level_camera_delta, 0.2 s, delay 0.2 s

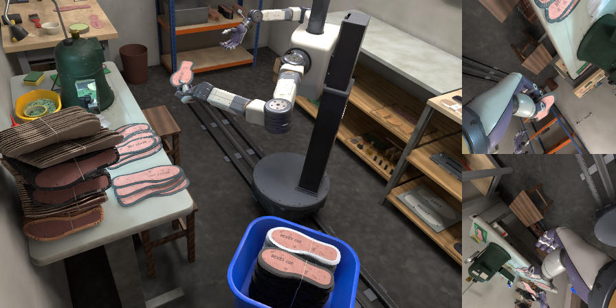R 4 789 1882, -78 -1 -62, -10 99 10, 47, tips 15 16 125, 21 78 125, 4 78 125, -13 78 122, -28 80 109. L -171 783 1362, -43 -18 89, 21 -97 -9, 0, tips 15 -38 125, 21 -53 126, 4 -52 124, -13 -49 121, -28 -51 109. Base. Camera 1706, 4 65 76, 100 -6 0

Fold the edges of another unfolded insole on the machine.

R499500500500500500501t500500500i500500500m500500500r500500500l500500500 L522502623500520500500t500487495i499508497m500501500r501503499l500500500 B500500500
